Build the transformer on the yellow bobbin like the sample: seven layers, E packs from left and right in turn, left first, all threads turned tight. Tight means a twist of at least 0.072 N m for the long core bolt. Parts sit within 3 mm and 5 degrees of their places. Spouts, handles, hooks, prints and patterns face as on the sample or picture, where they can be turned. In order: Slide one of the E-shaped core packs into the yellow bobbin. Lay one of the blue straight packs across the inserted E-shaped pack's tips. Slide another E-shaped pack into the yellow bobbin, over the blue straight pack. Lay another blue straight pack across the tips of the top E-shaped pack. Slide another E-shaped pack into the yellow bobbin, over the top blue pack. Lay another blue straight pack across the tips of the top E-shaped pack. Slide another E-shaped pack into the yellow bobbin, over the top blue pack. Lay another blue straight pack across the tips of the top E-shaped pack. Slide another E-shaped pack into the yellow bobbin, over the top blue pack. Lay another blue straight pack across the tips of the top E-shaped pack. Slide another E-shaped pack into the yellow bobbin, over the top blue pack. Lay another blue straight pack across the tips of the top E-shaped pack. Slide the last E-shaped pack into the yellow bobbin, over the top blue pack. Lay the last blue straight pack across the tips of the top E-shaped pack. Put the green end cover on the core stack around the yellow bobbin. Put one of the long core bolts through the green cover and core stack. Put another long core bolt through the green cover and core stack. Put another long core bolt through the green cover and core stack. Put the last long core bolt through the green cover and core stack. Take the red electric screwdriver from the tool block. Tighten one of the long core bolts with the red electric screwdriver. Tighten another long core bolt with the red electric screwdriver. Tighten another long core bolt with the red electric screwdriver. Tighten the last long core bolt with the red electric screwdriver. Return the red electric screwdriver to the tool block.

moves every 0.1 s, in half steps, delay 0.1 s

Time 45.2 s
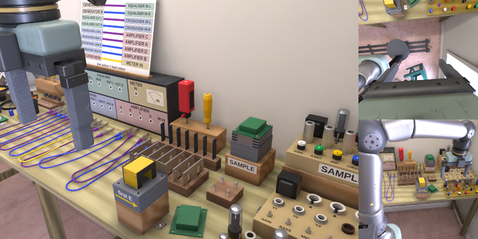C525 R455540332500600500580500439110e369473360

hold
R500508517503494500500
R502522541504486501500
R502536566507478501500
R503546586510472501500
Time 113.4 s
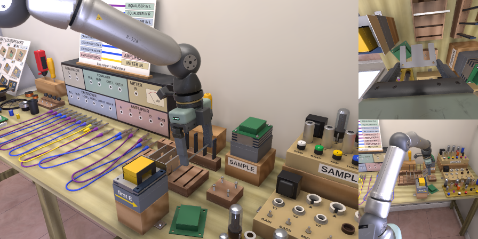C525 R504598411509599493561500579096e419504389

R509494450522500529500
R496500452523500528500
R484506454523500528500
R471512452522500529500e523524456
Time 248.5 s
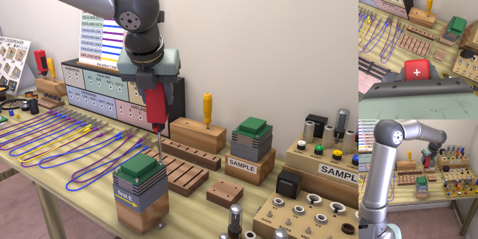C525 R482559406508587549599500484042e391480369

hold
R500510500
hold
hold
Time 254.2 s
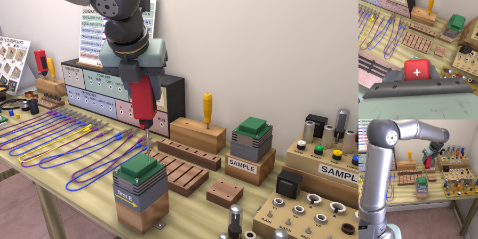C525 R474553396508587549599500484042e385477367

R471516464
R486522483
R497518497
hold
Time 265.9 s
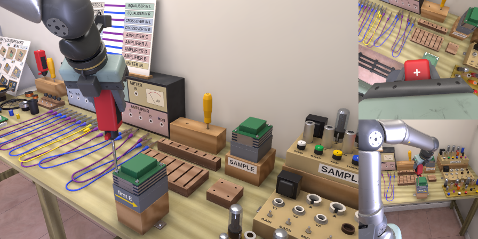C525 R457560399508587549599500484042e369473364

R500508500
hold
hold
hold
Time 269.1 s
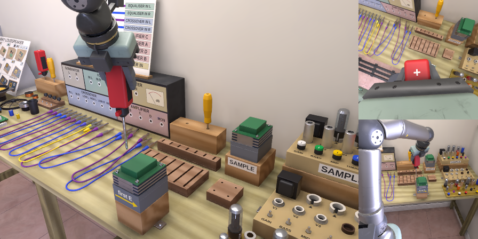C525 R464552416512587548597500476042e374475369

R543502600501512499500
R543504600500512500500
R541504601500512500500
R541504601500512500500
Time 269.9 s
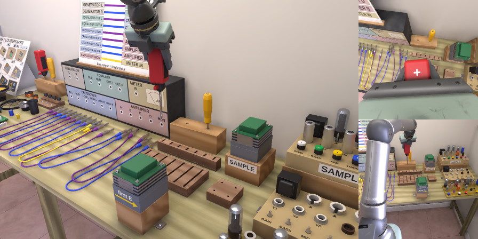C525 R483553461520587545591500458042e396487391

R543504600500512500500
R544510598501512499500
R541522596501512499500
R539544583501512499500
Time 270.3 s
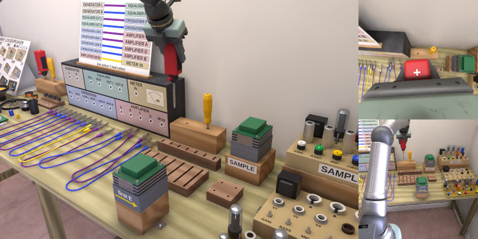C525 R492555484524587543587500450042e406503407

R535564570501512499500
R528568555501508499500
R520566536500506500500
R512554517
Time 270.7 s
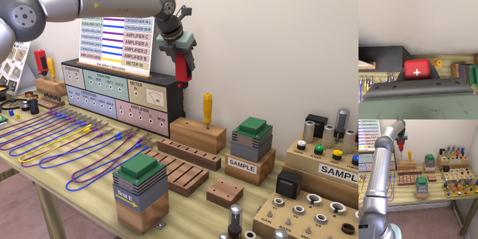C525 R499567497528587542583500444042e412516416

R503540506
R500520500
hold
R500500497
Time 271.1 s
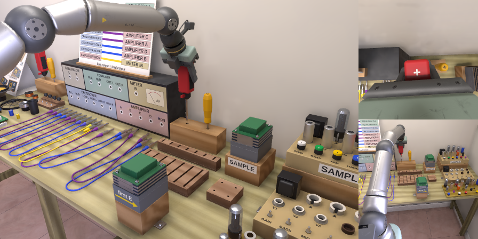C525 R500577500528587541582500443042e414521419

hold
hold
hold
R500506500
R500518500
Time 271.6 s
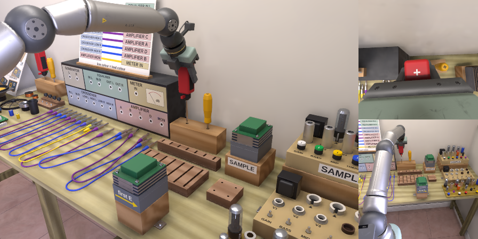C525 R500577500528587541582500443042e414521419

R500530500
R499538499
R500546497
R500548500e496510510
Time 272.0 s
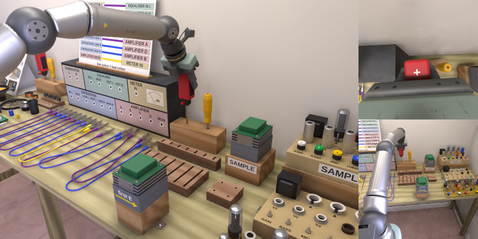C525 R500585500528587541582500443042e414522419

R500542500e497512511
R499534499499500499500e500508506
R500518497
hold
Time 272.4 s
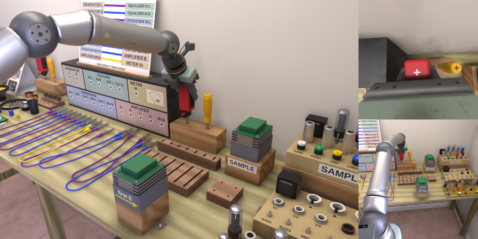C525 R500593500528587541582500443042e414524421

hold
R500498500
hold
R500500500500500500533
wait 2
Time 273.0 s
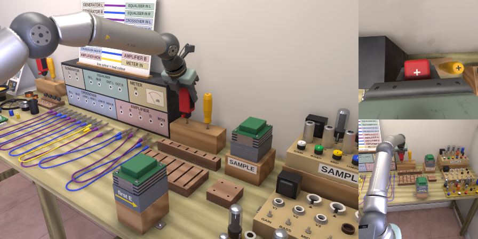C525 R500594500528587541582500443048e414525421

hold
R497488497
R493468490
R487446482
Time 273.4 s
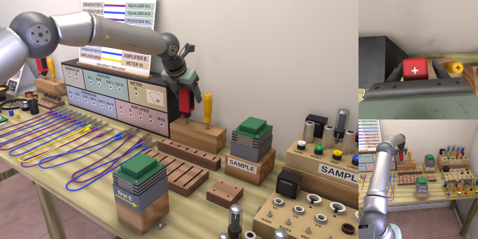C525 R500593500528587541582500443075e414524421

R481430476
R473428465
R464438451
R457452441
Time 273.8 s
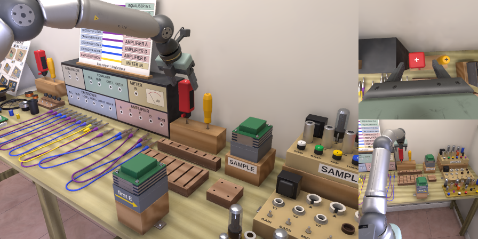C525 R496579494528587541582500443075e409512416

R452464437
R457474444
R470482459
R483492478
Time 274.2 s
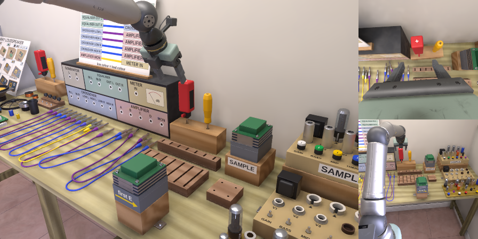C525 R486570481529586541582500443075e399496405

R493498490
hold
hold
hold
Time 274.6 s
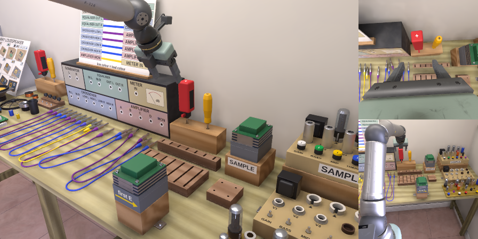C525 R484569478528587541582500443075e397493403

hold
hold
hold
hold
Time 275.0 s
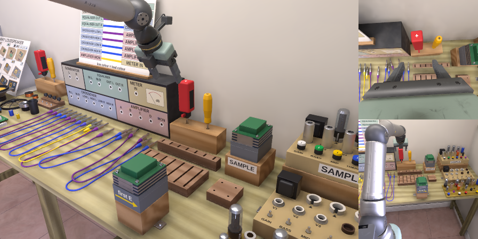C525 R484569478528587541582500443075e397493403

hold
hold
hold
hold
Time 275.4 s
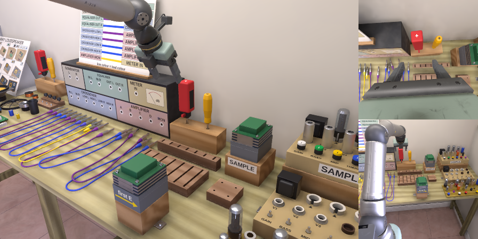C525 R484569478528587541582500443075e397493403

done
